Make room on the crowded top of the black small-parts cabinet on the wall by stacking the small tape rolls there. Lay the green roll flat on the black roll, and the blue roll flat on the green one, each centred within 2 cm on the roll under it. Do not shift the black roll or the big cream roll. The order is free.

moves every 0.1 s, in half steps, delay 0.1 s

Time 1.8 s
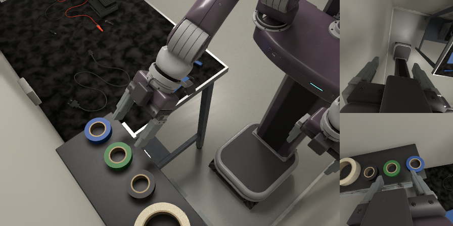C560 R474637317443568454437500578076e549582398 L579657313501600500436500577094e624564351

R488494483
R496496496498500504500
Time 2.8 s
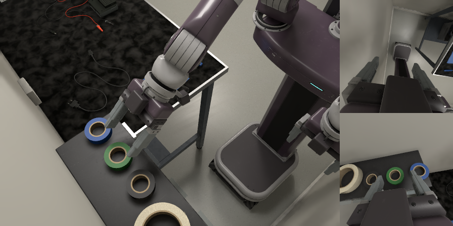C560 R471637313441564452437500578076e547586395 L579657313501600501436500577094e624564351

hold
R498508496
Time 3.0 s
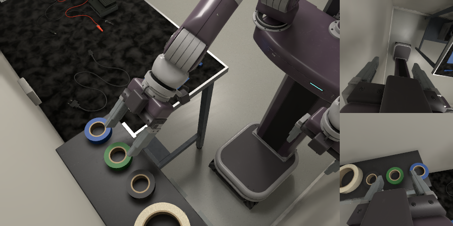C560 R471636313441564452437500578076e547585395 L579657314501600501436500577094e624564351

R495518487
R490530481
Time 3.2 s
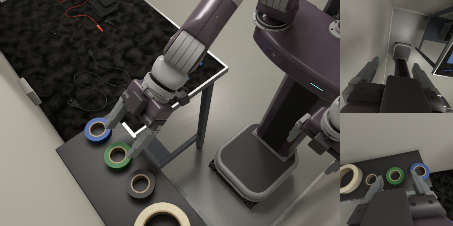C560 R471638312441564452437500578076e547586394 L579657314501600500436500577094e624564351

R486536478498498500500
R488532483
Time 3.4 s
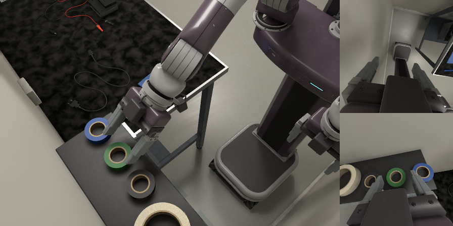C560 R469642310441565452437500577076e545589392 L579657313501600500436500577094e624564351

R491522491
R496512498
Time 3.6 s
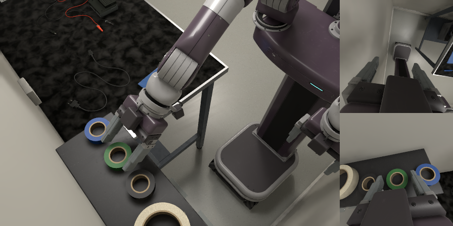C560 R468645308441564451436500577076e544592390 L579657313501600501436500577094e624564351

R498504502
R500502502
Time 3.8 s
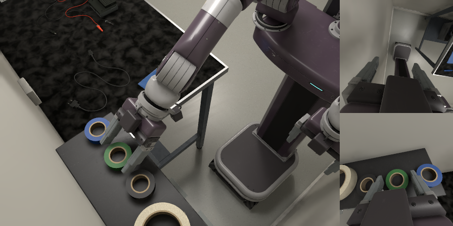C560 R467646307441564451436500577076e543593389 L579657313501600501436500577094e624564351

R500504500
R500502500
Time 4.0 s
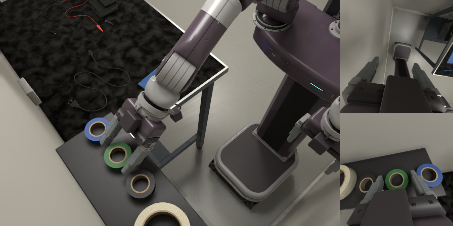C560 R467646307441564451436500577076e543594389 L579657314501600500436500577094e624564351

hold
hold
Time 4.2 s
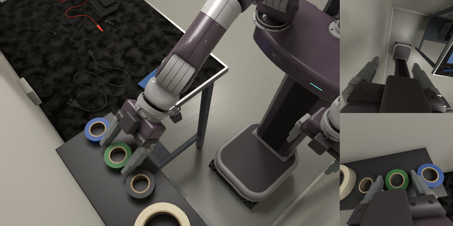C560 R467647307441564451436500577076e542594389 L579657313501600501436500577094e624564351

R502498504500500502460
R502498504500500502460
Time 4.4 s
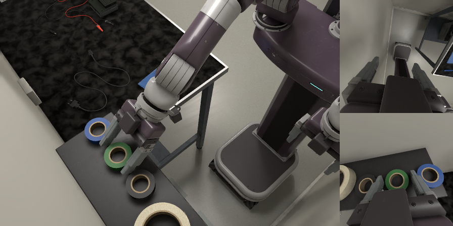C560 R467647307441564451436500577076e542594389 L579657313501600501436500577094e624564351

R502498502500500500460
R502496502500500500490
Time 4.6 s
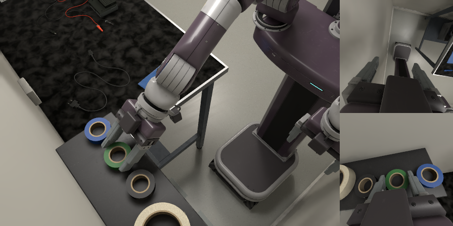C560 R467647307441564451436500577061e542594389 L579657314501600501436500577094e624564351

R502496502500500500490
R502488502500500500490
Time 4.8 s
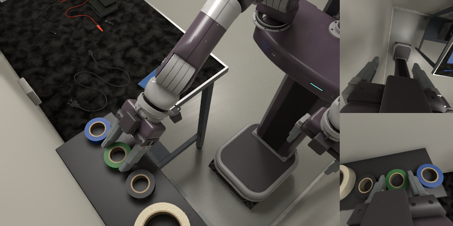C560 R467647307441564451436500577061e542594389 L579657313501600501436500577094e624564351

R502478502
R504466502
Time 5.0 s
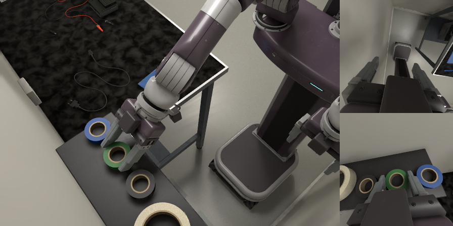C560 R467646307441564451436500577061e542594389 L579657313501600501436500577094e624564351

R502458502
R502462502
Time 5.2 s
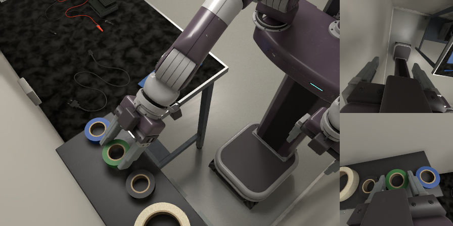C560 R467642307441564451436500577061e543593389 L579657313501600501436500577094e624564351

R502476502
hold
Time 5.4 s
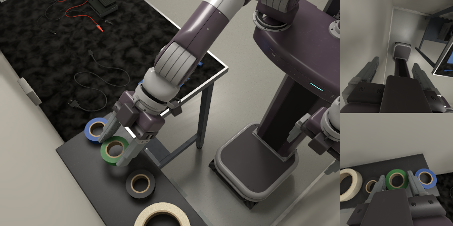C560 R467639307441564451436500577061e543592390 L579657314501600501436500577094e624564351

hold
hold
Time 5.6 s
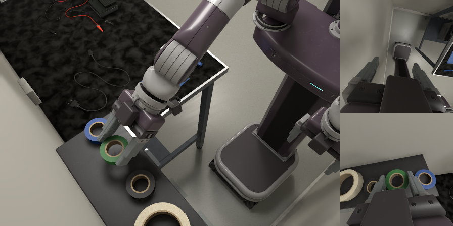C560 R467638307441564451436500577061e543592390 L579657313501600501436500577094e624564351

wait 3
R511496491500498500500
R523494476500492500500
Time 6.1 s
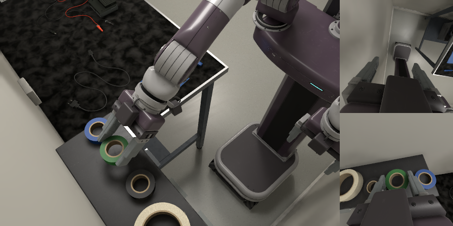C560 R467638307441564451436500577061e543592390 L579657313501600501436500577094e624564351

R541492456500484500500
R555492442498480500500
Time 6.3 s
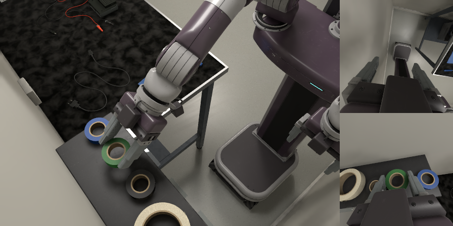C560 R469637304442564450434500575061e544593389 L579657314501600500436500577094e624564351

R555500440498480500500
R546508449500484500500
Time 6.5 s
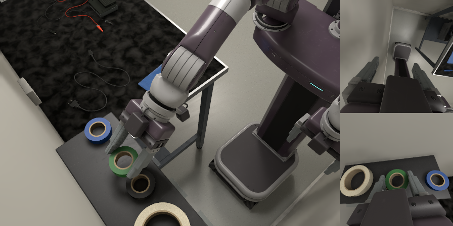C560 R474637298446564446429500571061e545594386 L579657314501600500436500577094e624564351

R527518471500490500500
R511520491
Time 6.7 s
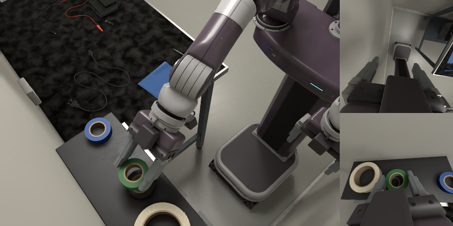C560 R480638292449564443425500566061e546596384 L579657313501600500436500577094e624564351

R504518502
R502512504
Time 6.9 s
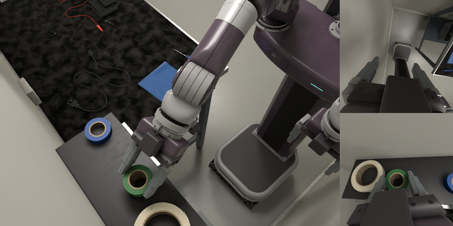C560 R481640290450564442424500565061e546597383 L579657313501600501436500577094e624564351

hold
hold
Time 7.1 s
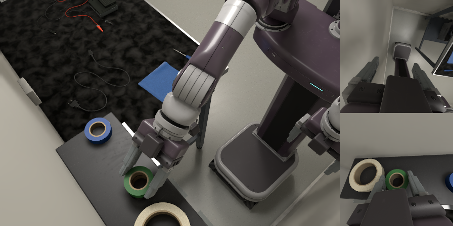C560 R481642291450564442424500565061e546598383 L579657313501600501436500577094e624564351

hold
hold
R502498504500500500513
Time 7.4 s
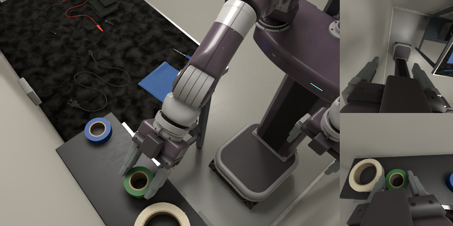C560 R481642291450564442424500565061e546598383 L579657313501600501436500577094e624564351

hold
hold
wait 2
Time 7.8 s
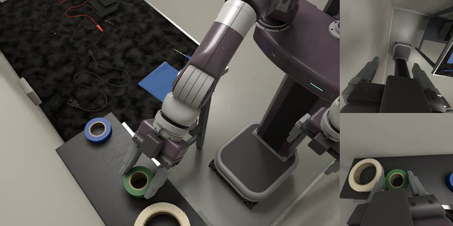C560 R481642291450564442424500565071e546598383 L579657313501600501436500577094e624564351

hold
R502496502
R504486504
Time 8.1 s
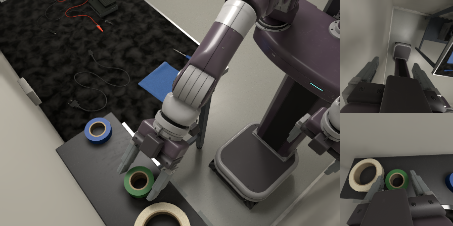C560 R481642291450564442424500565074e546598383 L579657313501600501436500577094e624564351

R503472508500500500520
R498452520500502500500
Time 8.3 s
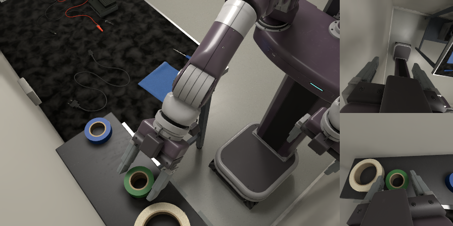C560 R481641291450564442424500565074e546597383 L579657313501600501436500577094e624564351

R490442537
R473454561500504500500
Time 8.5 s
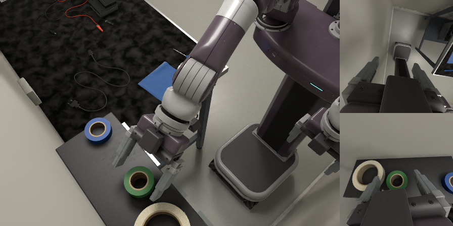C560 R481637292450564442424500565094e547595384 L579657313501600501436500577094e624564351

R459476578500506500500
R452492587500506500500
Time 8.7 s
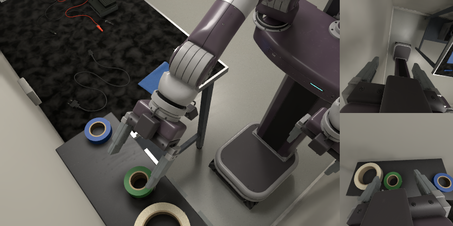C560 R478631298449564442425500566094e546591388 L579657313501600501436500577094e624564351

R450500587500506500500
R450508587500506498500
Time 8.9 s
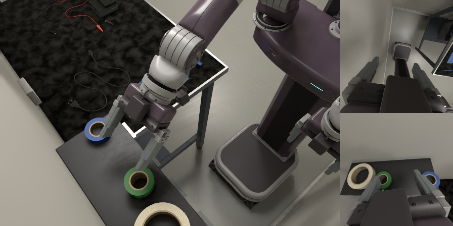C560 R473630307448564443426500568094e546587394 L579657313501600501436500577094e624564351

R454514581500506498500
R462518570502506500500
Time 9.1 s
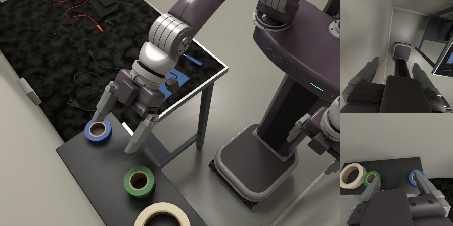C560 R467631315447564444428500569094e544584398 L579657314501600501436500577094e624564351

R469516557502506500500
R479512540
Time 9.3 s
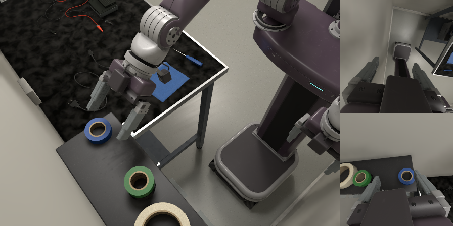C560 R463633323446564445429500570094e543583402 L579657314501600501436500577094e624564351

R487508527500502500500
R494502513
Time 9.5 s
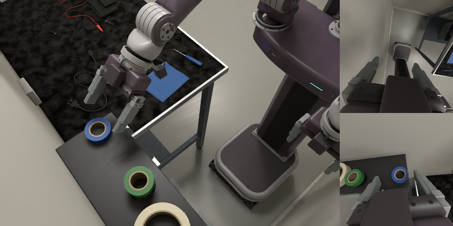C560 R460635328445564446430500572094e542583404 L579657314501600501436500577094e624564351

hold
hold
